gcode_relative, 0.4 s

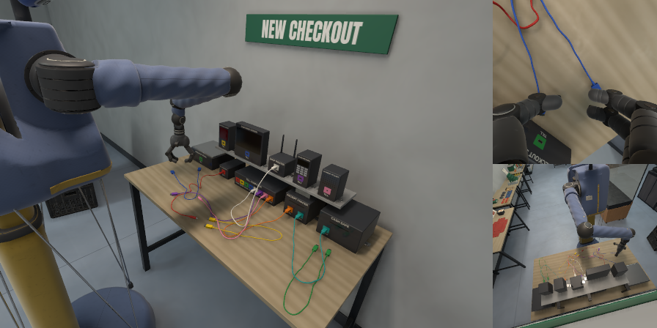R 653 136 85, 0 -1 -100, -62 79 -1, 40, tips 0 -32 158, 15 30 160, -15 31 160. Base. Camera -145 -1050 787, 68 58 -45, 67 -74 6

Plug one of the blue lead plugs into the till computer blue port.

G91 G1 X-25.0 Y51.9 Z-33.3 A0.1 B0.3 C16.4 S40.3
